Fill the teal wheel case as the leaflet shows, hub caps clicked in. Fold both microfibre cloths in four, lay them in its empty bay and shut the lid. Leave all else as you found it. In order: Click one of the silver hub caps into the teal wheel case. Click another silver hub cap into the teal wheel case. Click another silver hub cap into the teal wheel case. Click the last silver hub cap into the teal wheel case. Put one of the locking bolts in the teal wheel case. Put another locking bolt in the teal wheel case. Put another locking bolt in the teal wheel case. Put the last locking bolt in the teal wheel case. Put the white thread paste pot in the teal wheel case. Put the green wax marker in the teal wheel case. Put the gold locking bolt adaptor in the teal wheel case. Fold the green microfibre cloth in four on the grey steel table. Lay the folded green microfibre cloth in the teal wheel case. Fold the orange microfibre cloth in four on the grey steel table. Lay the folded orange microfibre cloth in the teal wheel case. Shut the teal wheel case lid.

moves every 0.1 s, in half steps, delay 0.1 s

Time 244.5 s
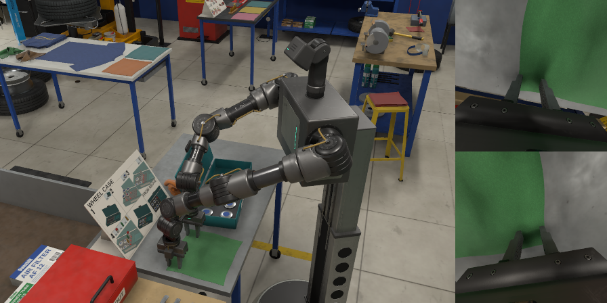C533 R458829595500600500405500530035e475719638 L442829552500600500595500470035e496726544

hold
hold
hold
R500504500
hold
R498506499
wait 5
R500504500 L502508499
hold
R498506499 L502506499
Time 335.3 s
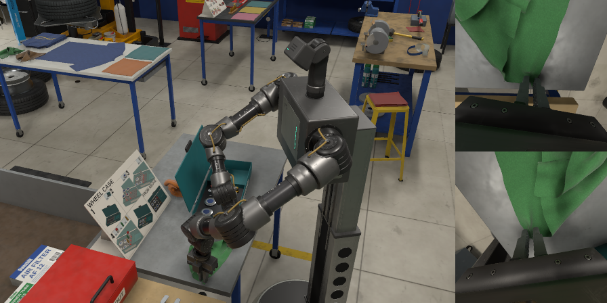C533 R499829578500600500414500550010e482725626 L472829533499600500586501449010e503724494

hold
R498506499
hold
R500504500500500500497 L501506498501500498497
hold
R498506499
hold
R498504499500500500495 L501506498498500499495
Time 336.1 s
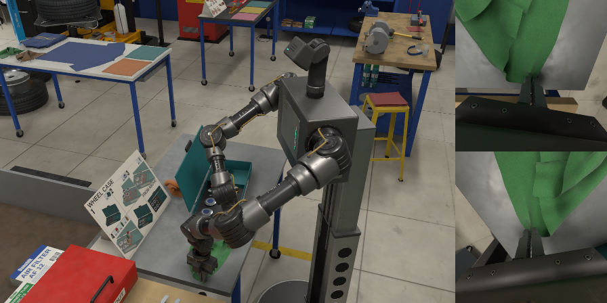C533 R499829578500600500414500550005e482725626 L472829533500600500586500449004e503723494

hold
L498508499500500500500
hold
R499506498 L501506498
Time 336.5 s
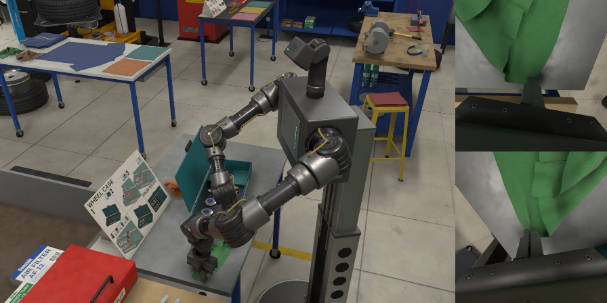C533 R499829578500600500414500550002e482725626 L472829533500600500586500449000e503723494

hold
hold
R500504500
hold
hold
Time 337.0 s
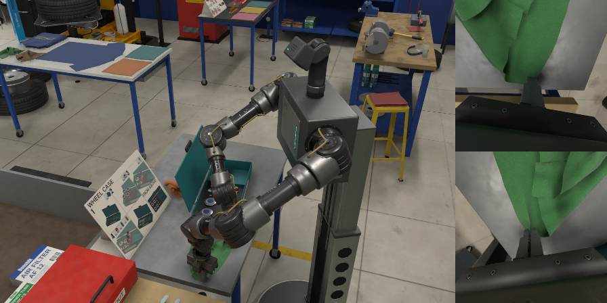C533 R499829578499600500414500550002e482725626 L472829533500600500586500449000e503723494

L499498498
L499490498
L498480499
L500474500
L500478500
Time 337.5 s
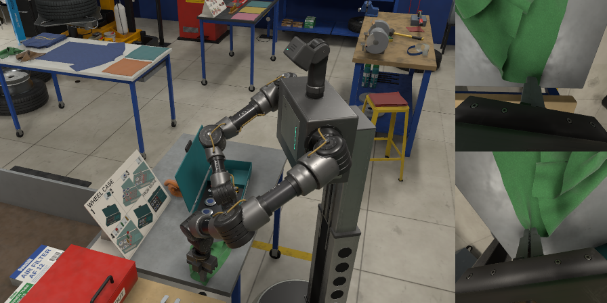C533 R499829578500600500414500550002e482725626 L472827533500600500586500449000e503722493

L499486502
hold
hold
hold
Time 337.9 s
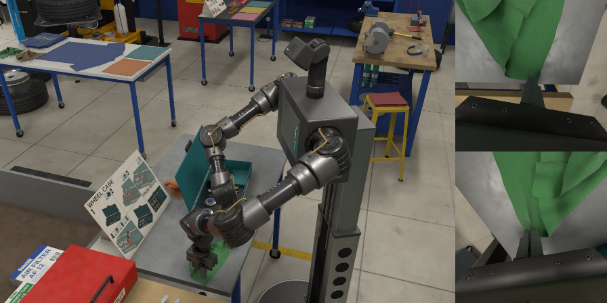C533 R499829578500600500414500550002e482725626 L472824533500600500586500449000e502720492

L498502501500502500520
L493502502500506500536
L491504504
L491506504
L493510504
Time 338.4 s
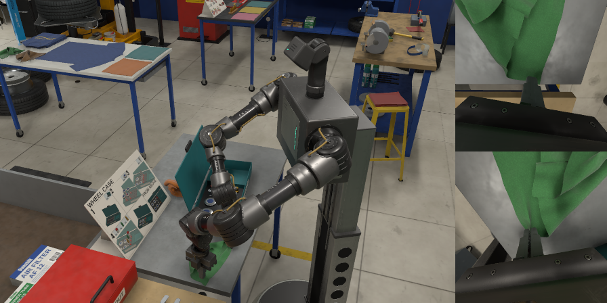C533 R499829578500600500414500550002e482725626 L471824534500600500585500447000e502720493

L495510503
L496510501
L498510501
hold
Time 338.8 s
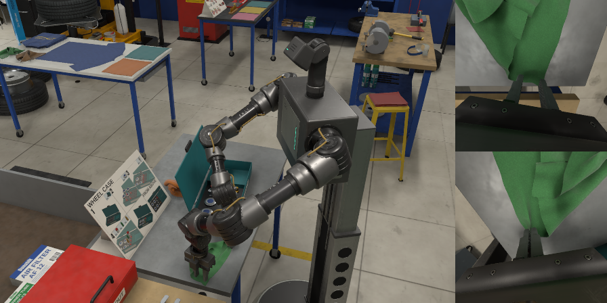C533 R499829578500600500414500550002e482725626 L470826534500600500585500447036e501722495

hold
hold
L500502500
L500504500
L500508500
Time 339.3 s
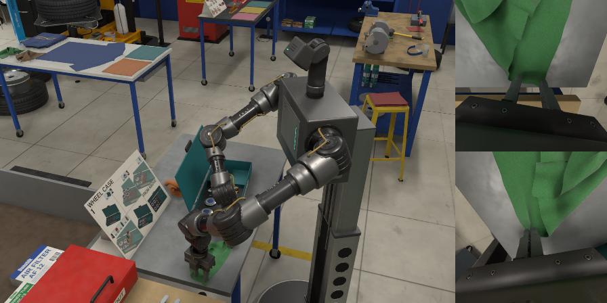C533 R499829578500600500414500550002e482725626 L470827534500600500585500447036e501722496

L500508500
L500508500
L501508498
L501508498
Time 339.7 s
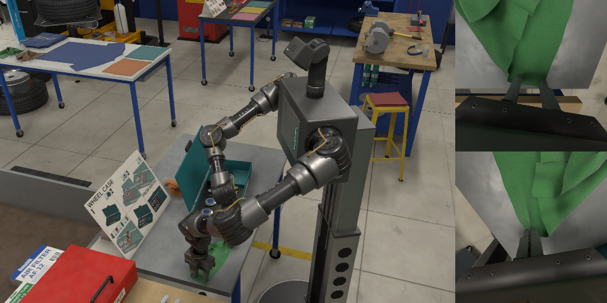C533 R499829578500600500414500550002e482725626 L470828534500600500585500447036e502723496

L500508500
R500500500 L500500500
hold
hold
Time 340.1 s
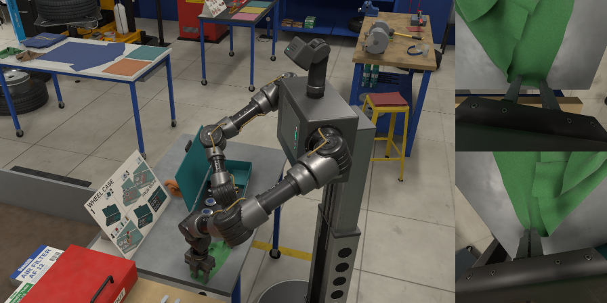C533 R499829578500600500414500550002e482725626 L470829534500600500585500447036e502724496

hold
hold
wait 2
L500504500
L500506500
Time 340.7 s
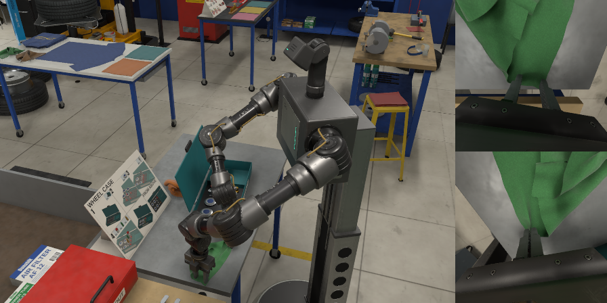C533 R499829578500600500414500550002e482725626 L470829534500600500585500447036e502723496

L500508500
hold
L500506500
L500506500500500500496
hold
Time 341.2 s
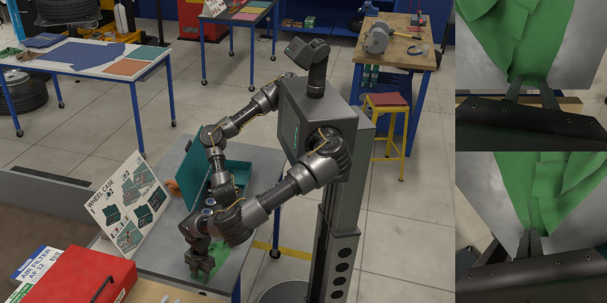C533 R499829578499600500414500550002e482725626 L470829534500600500585500447036e502724497

L501508498500500500496
L501506498
L501506498500500500497
hold
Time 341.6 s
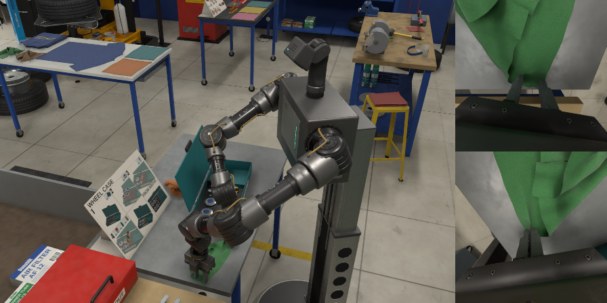C533 R499829578500600500414500550002e482725626 L470829534500600500585500447032e502724497

hold
hold
L500508500500500500497
hold
